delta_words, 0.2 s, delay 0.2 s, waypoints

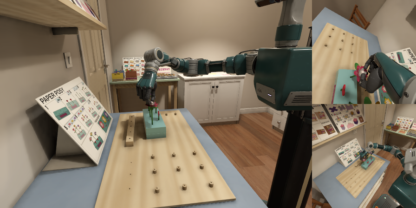R -31 237 706, 0 100 0, -32 0 -95, 6, tips 17 32 107, 18 62 108, 7 43 74, -10 40 66, -22 39 59. Base. Camera 404, -1 32 95, 100 3 0

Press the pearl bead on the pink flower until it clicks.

R right 1 up 8 away 4 tipaway 0 close 6t500504499i500495500m500500500r500500500l500500500 B500500500
